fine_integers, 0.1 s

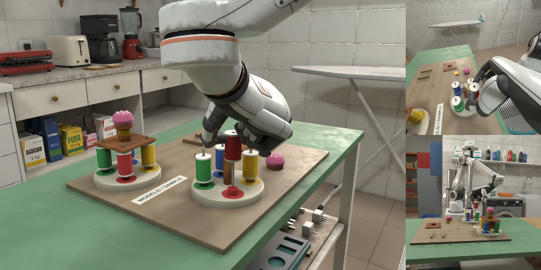R 476 123 133, 52 -30 -80, -50 -87 0, 12, tips 24 42 154, 25 88 156, 9 64 89, -15 61 79, -31 60 72. Camera 157 641 339, 57 -76 -30, -81 -59 -2
47645,12330,13347,27390,-7333,9107,1214,2448,4240,15399,2487,8811,15616,913,6357,8938,-1459,6113,7923,-3112,5973,7184

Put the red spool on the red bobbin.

47653,12227,11089,27393,-7336,9107,0,2512,4918,15143,2589,8155,15370,916,6360,8928,-1496,6164,7889,-3043,5965,7180
